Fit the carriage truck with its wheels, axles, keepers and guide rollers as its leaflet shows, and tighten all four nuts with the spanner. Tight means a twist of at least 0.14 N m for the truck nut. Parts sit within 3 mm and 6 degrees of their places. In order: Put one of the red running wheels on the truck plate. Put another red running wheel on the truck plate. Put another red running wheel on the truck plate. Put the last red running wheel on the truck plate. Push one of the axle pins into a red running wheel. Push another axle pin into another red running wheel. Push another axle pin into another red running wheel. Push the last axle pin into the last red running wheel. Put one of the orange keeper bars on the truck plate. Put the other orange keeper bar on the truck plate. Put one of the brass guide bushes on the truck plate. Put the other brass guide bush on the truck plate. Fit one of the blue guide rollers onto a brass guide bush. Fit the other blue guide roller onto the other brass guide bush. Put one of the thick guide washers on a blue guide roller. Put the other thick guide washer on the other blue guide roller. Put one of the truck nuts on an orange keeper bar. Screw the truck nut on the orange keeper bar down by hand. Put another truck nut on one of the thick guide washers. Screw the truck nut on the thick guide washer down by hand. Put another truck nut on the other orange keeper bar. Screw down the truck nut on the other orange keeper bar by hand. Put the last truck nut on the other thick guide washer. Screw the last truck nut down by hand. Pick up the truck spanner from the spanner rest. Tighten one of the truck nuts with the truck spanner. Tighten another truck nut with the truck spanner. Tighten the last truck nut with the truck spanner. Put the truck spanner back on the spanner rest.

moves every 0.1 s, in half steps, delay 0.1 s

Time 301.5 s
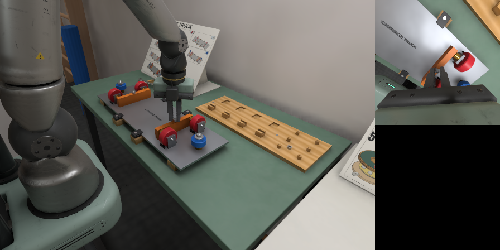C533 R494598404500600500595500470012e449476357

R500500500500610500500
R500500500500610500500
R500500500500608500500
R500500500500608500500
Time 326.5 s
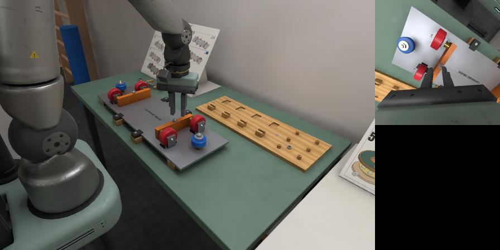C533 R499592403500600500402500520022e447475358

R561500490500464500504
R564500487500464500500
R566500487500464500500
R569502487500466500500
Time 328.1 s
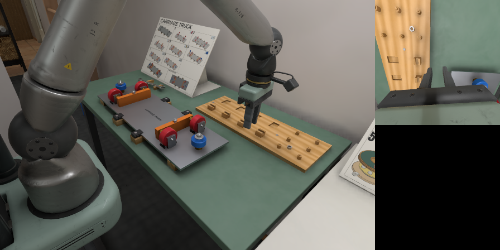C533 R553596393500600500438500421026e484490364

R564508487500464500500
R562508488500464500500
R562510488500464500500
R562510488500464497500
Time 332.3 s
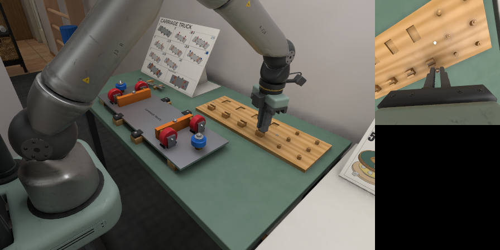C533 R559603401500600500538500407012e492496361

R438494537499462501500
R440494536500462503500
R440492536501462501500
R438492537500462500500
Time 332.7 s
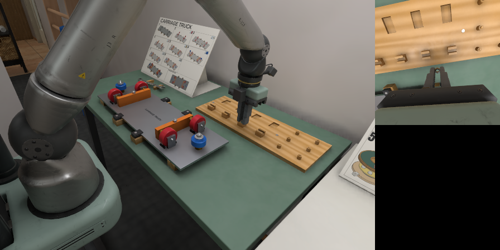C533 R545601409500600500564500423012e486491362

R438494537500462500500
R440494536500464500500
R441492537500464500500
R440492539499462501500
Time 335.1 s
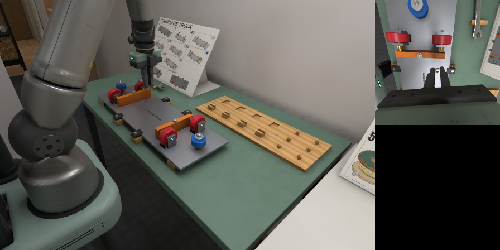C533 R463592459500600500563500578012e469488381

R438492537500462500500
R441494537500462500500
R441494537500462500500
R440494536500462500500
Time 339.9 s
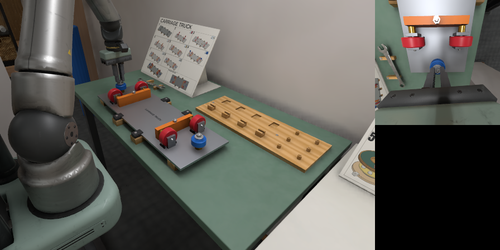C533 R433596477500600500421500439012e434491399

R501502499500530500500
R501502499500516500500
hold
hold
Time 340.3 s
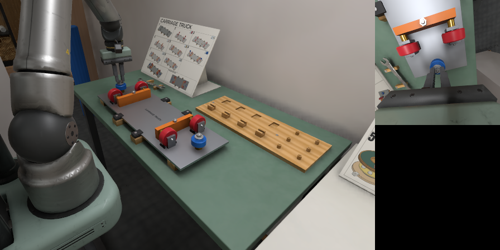C533 R433596477500600500413500451012e433491399

R501502499500498500510
hold
hold
hold
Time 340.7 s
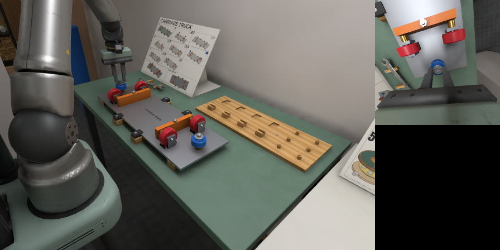C533 R434597477500600500413500451022e433491399

R499500501500494500500
R499500501500464500500
R500500500500432500500
R501498499500410500500
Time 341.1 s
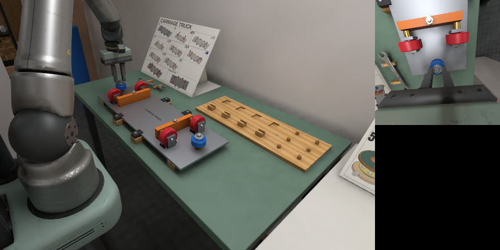C533 R433596477500600500429500429022e435491399

R500500500500398500500
R500500500500392500500
R500500500500392500500
R500500500500392500500
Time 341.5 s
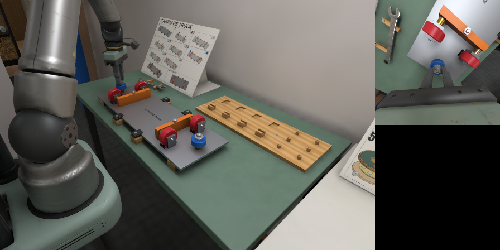C533 R433596477500600500503500400022e441491399

R500500500500392500500
R500500500500392500500
R500500500500392500500
R500500500500392500500e535508501
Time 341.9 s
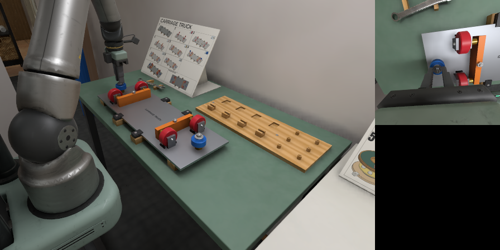C533 R433596477500600500576500436022e447492400

R500500500500392500500
R501500499500392500500
R500500500500392500500
R500500500500392500500
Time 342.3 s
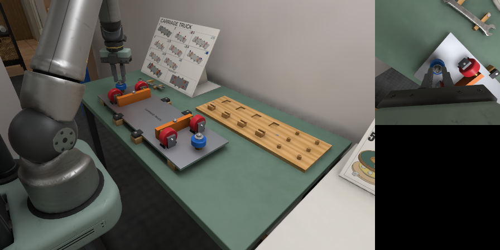C533 R433596477500600500599500514022e454494400

R500500500500392500500
R500500500500392500500e538516504
R500500500500392500500
R501500501500394500500
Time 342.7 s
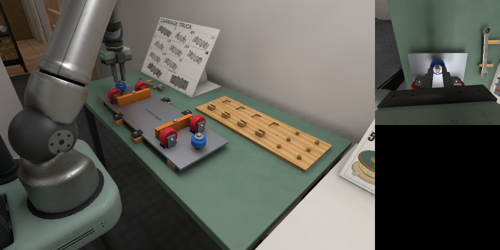C533 R434596477500600500556500583022e462497401

R500500500500394500500
R500500500500392500500
R500500500500392500500e540526505
R500502500500392500500
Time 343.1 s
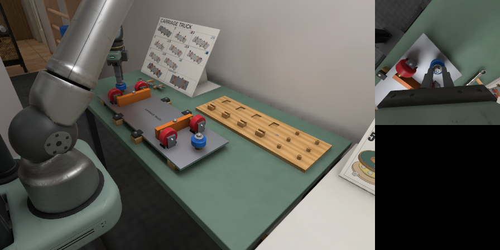C533 R433596477500600500476500597022e470502402

R500502500500396500500
R499500499500414500500
R500500500500438500500
R500500500500456500500
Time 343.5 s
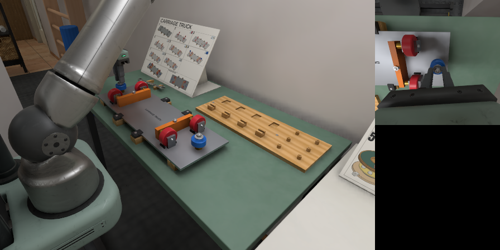C533 R433596477500600500422500562022e476507403

R500500500500470500500
R500500500500486500500
hold
hold
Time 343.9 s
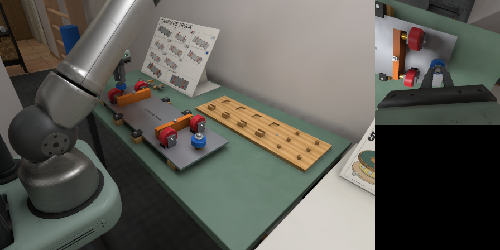C533 R434596477500600500414500551022e477508403

R500500500500500500484
hold
hold
hold
R500500500500506500500
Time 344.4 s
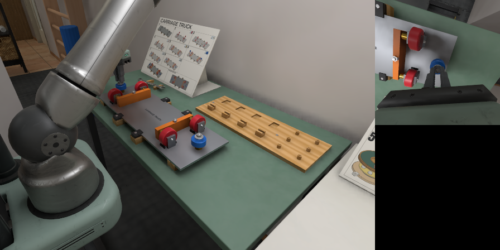C533 R434596477500600500414500551012e477508403

R500500500500534500500
R500500500500568500500e484484496
R500500500500592500500
R500500500500602500500
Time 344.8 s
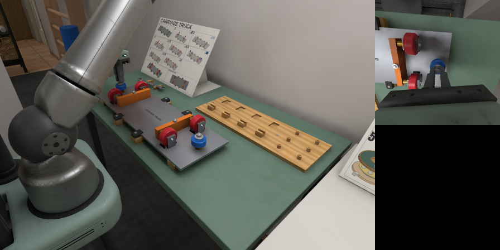C533 R434596477500600500438500578012e473505402

R500500500500606500500
R500500500500608500500
R500500500500608500500
R500502500500608500500
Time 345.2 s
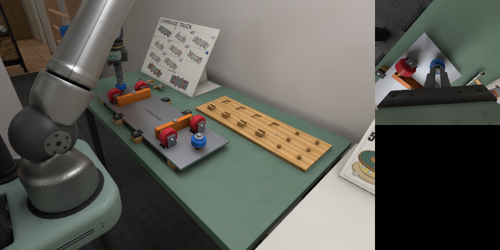C533 R434596477500600500515500599012e465499401

R500502500500608500500e469484497
R500502500500608500500
R500502500499608499500
R500502500499608499500
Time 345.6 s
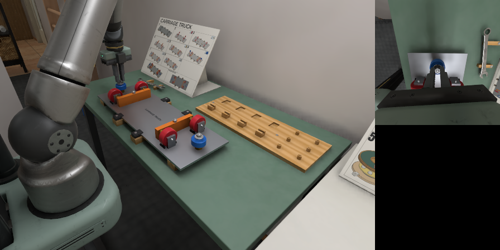C533 R434596477500600500584500555012e457495400

R500502500500608500500
R500502500500608500500
R500502500500608500500
R500502500500608500500
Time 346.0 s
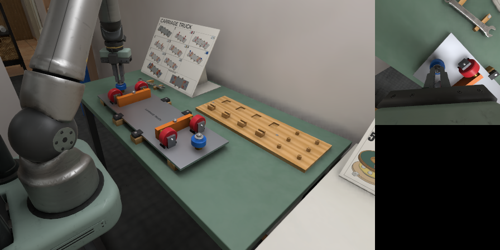C533 R433596477500600500597500474012e449493400

R500502500500608500500
R500502500500606500500e477496500
R500502500500608500500
R500502500500608500500
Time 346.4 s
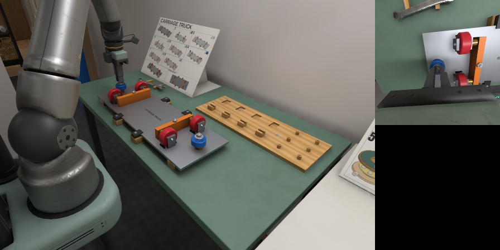C533 R433596477500600500546500411012e443491400

R500502500500608500500
R500502500500608500500
R500502500500608500500
R500502500500604500500
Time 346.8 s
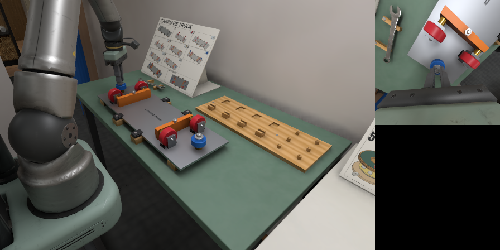C533 R433596477500600500465500406012e437491399

R500502500500584500500
R500500500500562500500
R500500500500544500500
R500500500500530500500
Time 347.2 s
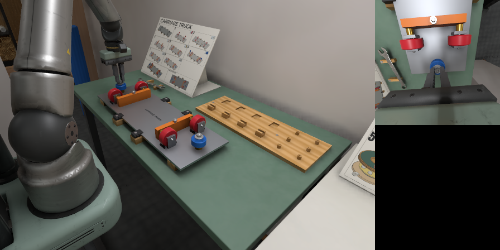C533 R433596477500600500418500442012e433490399

R500500500500514500500
R500500500500504500500
hold
hold
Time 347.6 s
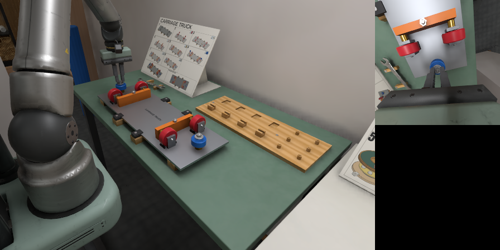C533 R433596477500600500413500451012e432490399

R500500500500500500510
hold
hold
hold
R500500500500480500500
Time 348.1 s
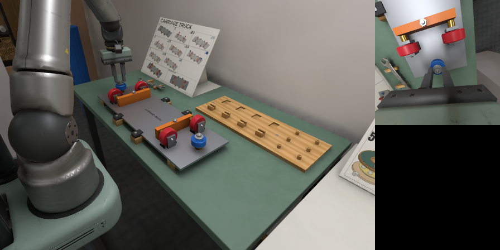C533 R433596477500600500413500451022e432490399

R500500500500446500500
R501500499500420500500
R500500500500402500500e530502501
R500500500500394500500
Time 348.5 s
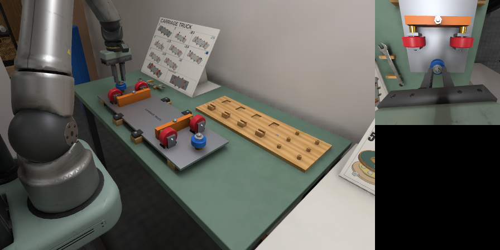C533 R433596477500600500444500417022e437491399

R501502501500392500500
R500502500500392500500
R500500500500392500500
R500500500500392500500
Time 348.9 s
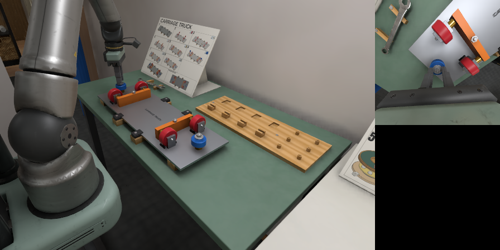C533 R434597477500600500524500403022e443491400

R500500500500392500500
R500500500500392500500
R500500500500394500500e535510501
R500500500500392500500
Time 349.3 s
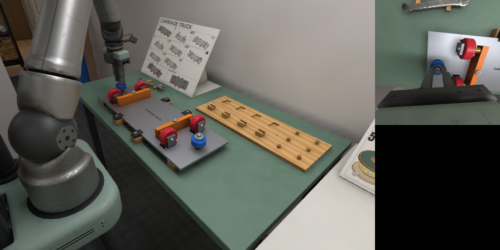C533 R433596477500600500588500453022e450493400

R500500500500392500500
R499500499500392500500
R500500500499392499500
R500500500499392499500
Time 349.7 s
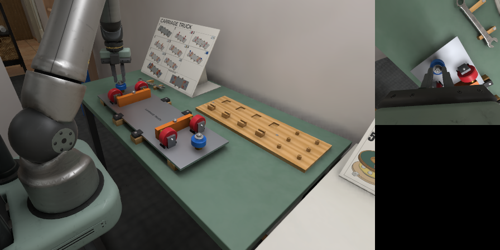C533 R433596477500600500594500534022e457495400

R500500500500392500500e540516505
R501500499500394500500
R500502500500394500500
R499502501500392500500
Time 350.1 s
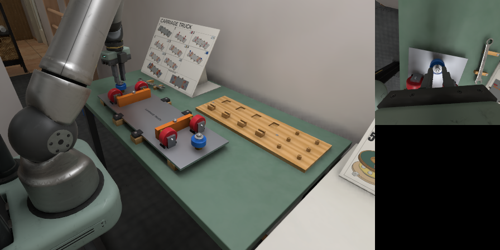C533 R434596477500600500538500593022e465499401

R500500500500392500500
R500500500500392500500
R500500500500392500500e541532507
R501500501500404500500
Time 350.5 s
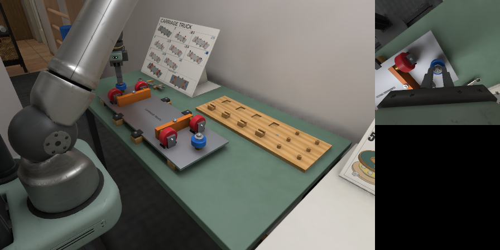C533 R433596477500600500456500590022e473504402

R500500500500426500500
R499500499500448500500
R500500500500464500500
R500500500500478500500
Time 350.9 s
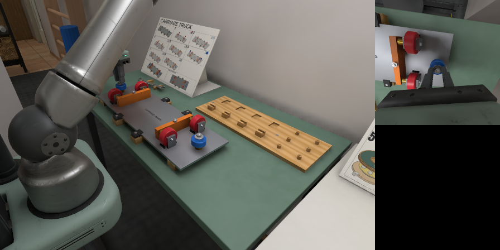C533 R434596477500600500417500556022e477508403

hold
hold
R500500500500500500485
hold
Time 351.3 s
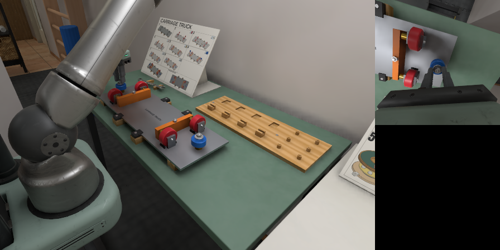C533 R434596477500600500414500551016e478508403

hold
hold
R500500500500506500500
R500500500500536500500
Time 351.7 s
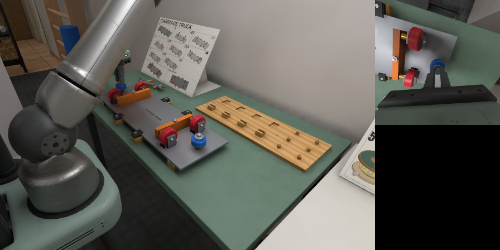C533 R433596477500600500415500552012e477508403

R500502500500568500500
R500502500500590500500
R500502500500602500500
R500502500500606500500e470478496
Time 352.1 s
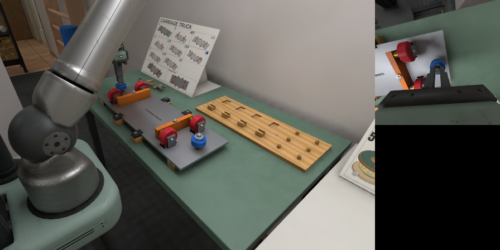C533 R433596477500600500464500593012e471503402

R500502500500608500500
R500502500500608500500
R500502500500608500500
R500502500500608500500
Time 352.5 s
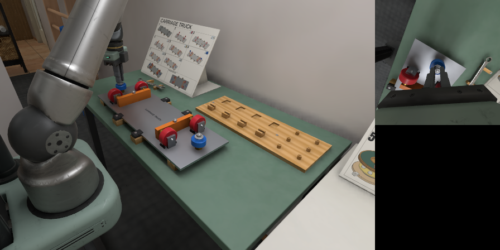C533 R433596477500600500545500589012e463498401

R500502500500608500500
R500502500500608500500
R500502500500608500500
R500502500500608500500
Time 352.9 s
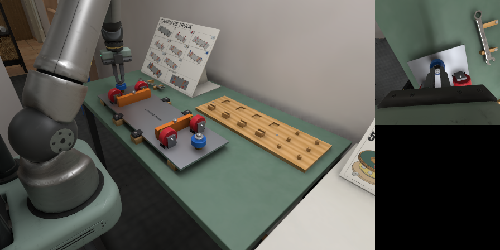C533 R433596477500600500597500526012e455494400

R500502500500606500500e473492499
R500502500500608500500
R500502500500608500500
R500502500500608500500
